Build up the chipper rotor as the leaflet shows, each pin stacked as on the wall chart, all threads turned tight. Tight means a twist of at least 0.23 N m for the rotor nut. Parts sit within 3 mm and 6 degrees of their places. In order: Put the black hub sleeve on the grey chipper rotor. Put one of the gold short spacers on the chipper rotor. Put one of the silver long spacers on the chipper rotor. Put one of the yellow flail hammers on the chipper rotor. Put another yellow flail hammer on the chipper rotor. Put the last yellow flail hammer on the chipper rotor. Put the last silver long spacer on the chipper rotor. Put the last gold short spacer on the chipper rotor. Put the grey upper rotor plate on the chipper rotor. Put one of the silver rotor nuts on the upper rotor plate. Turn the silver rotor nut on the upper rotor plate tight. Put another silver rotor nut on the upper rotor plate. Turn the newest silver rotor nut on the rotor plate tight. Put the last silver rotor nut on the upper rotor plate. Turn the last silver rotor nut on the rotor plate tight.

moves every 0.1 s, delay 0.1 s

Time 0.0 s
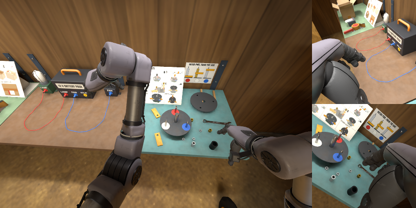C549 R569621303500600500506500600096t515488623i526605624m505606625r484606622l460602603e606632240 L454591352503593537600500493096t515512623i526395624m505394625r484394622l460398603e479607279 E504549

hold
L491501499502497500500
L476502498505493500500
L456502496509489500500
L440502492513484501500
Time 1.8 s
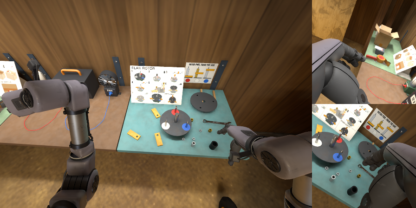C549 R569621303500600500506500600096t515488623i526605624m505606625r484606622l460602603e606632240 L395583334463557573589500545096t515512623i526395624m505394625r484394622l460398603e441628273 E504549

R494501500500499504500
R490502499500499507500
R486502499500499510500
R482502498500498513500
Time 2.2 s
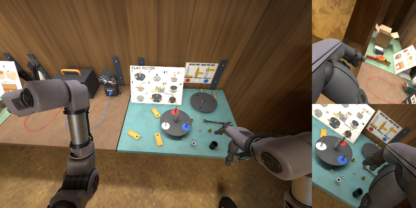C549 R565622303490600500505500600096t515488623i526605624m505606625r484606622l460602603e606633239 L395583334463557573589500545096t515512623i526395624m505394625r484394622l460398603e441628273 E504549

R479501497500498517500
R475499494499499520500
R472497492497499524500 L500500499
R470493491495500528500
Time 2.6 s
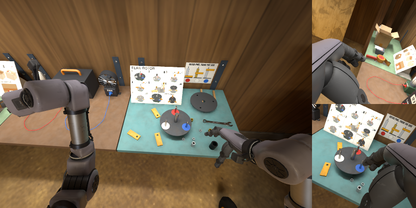C549 R553621300462593498502503600096t515488623i526605624m505606625r484606622l460602603e607635235 L395583334463557573589500545096t515512623i526395624m505394625r484394622l460398603e441628273 E504549

R470488489492501531500
R472483487490501535500
R474477487487502538500
R478470487482504542500
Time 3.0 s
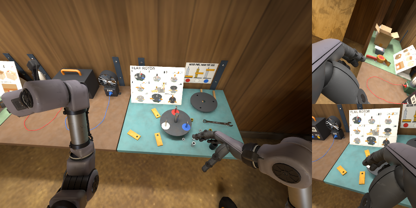C549 R539613295423562487499518598096t515488623i526605624m505606625r484606622l460602603e608637230 L395583334463557573589500545096t515512623i526395624m505394625r484394622l460398603e441628273 E504549

R485463489478505545500
R495458493474505548500
R507455499470506549500
R519454506465506551500
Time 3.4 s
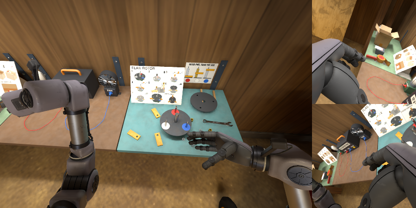C549 R536593292401494484483548586096t515488623i526605624m505606625r484606622l460602603e610639222 L395583334463557573590500545096t515512623i526395624m505394625r484394622l460398603e441628273 E504549

R532458514461506553500
R545466524459505554500
R558477532456505556500
R569491539454504558500
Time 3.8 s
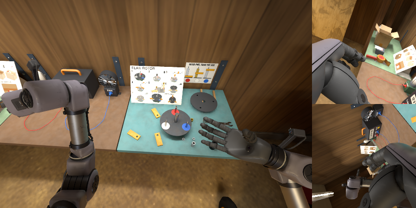C549 R555575302436425518442562553096t515488623i526605624m505606625r484606622l460602603e612640213 L395583334463557573590500545096t515512623i526395624m505394625r484394622l460398603e441628273 E504549

R574509541454504557500
R578526543453503559500
R577542540455503560500
R576557537456503563500
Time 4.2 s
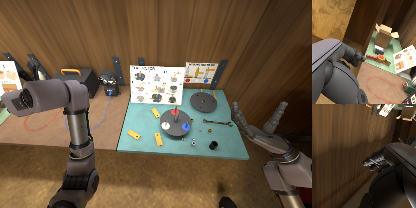C549 R591584322505432574405519524096t515488623i526605624m505606625r484606622l460602603e613640205 L395583334464557573590500545096t515512623i526395624m505394625r484394622l460398603e441628273 E504549

R568567530459503563500
R557572523462503563500
R547574518465503564500
R535573513469503565500
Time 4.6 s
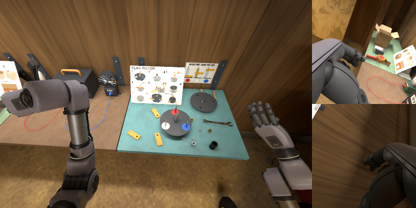C549 R618617333538508592422449536096t515488623i526605624m505606625r484606622l460602603e613640202 L395583334463557573590500545096t515512623i526395624m505394625r484394622l460398603e441628273 E504549

R522568509472504563500
R511562507475504561500
R502555504478505558500
R495548502479505555500
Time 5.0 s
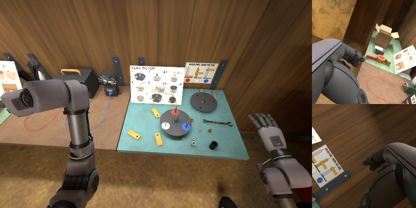C549 R622646335507564577487424564096t515488623i526605624m505606625r484606622l460602603e610642204 L395583334463557573589500545096t515512623i526395624m505394625r484394622l460398603e441628273 E504549

R489541501481504552500
R486533500483504547500
R484527499484504543500
R483522498485503537500
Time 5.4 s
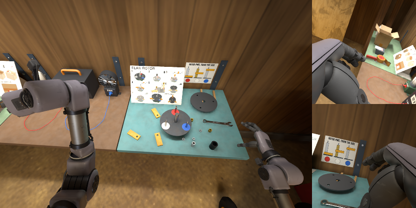C549 R615662335460570559538454580096t515488623i526605624m505606625r484606622l460602603e608643207 L395583334463557573589500545096t515512623i526395624m505394625r484394622l460398603e441628273 E504549

R483517498487503533500
R485513498489503528500
R487509499491502522500
R490506499493501517500
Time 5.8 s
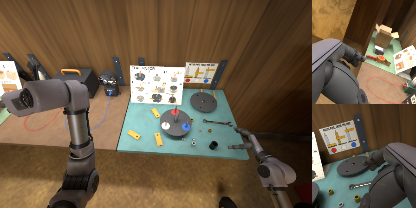C549 R607667334435557550554488583096t515488623i526605624m505606625r484606622l460602603e607644209 L395583334463557573589500545096t515512623i526395624m505394625r484394622l460398603e441628273 E504549

R493505499494500513500
R496503499496500507500
hold
R499500500500500501500
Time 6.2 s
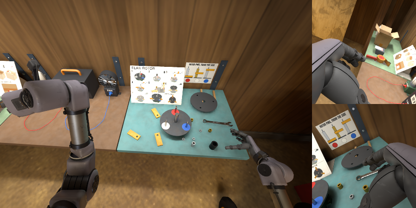C549 R605668333428551547555500583096t515488623i526605624m505606625r484606622l460602603e607644210 L395583334463557573589500545096t515512623i526395624m505394625r484394622l460398603e441628273 E504549

hold
hold
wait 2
Rr501487501l501497502
Rr503461494l505476506
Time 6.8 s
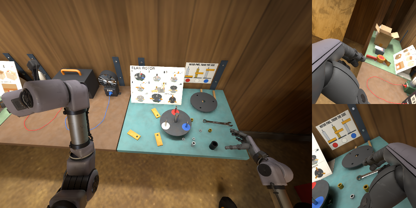C549 R604668333428550548555500584096t515488623i526605624m505606625r484603622l460601604e607644210 L395583334463557573589500545096t515512623i526395624m505394625r484394622l460398603e441628273 E504549

Rr505440468l511445493
Rr503451451l512441464
Rr501478454l506466452
hold
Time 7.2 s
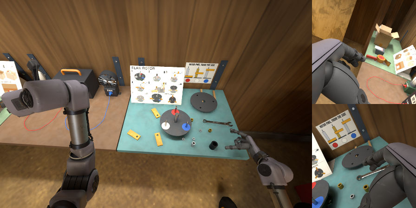C549 R604668333428550548555500584096t515488623i526605624m505606625r489540575l474536573e607644210 L395583334463557573589500545096t515512623i526395624m505394625r484394622l460398603e441628273 E504549

Rr500500492l500501490
Rr500500498l500501497
R500503500 L500503500
R500509500e500509500 L500509500e500508500
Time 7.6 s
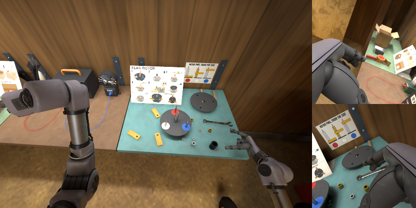C549 R605669333428550548555500584096t515488623i526605624m505606625r489540566l473538560e607644210 L395584334463557573589500545096t515512623i526395624m505394625r484394622l460398603e441629273 E504549

R500516500l500500499e500518500 L500516500e500516501
R500522500e500523500 L500523500e500522500
R500526500e498523500 L500527500e500525497
R500527500e498523500 L500527500e500525497
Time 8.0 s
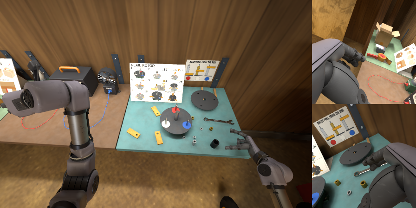C549 R605670333428550548555500584096t515488623i526605624m505606625r489540566l473538560e606644210 L395585334463557573589500545096t515512623i526395624m505394625r484394622l460398603e441629272 E504549

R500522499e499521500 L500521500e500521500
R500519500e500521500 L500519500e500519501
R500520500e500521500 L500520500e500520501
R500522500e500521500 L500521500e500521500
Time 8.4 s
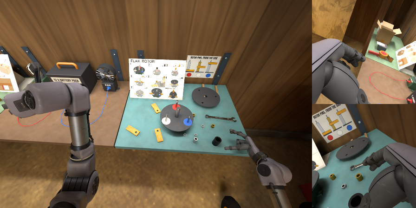C549 R604670333428550548555500584096t515488623i526605624m505606625r489540566l473538559e606644210 L395585334463557573589500545096t515512623i526395624m505394625r484394622l460398603e441629272 E504549

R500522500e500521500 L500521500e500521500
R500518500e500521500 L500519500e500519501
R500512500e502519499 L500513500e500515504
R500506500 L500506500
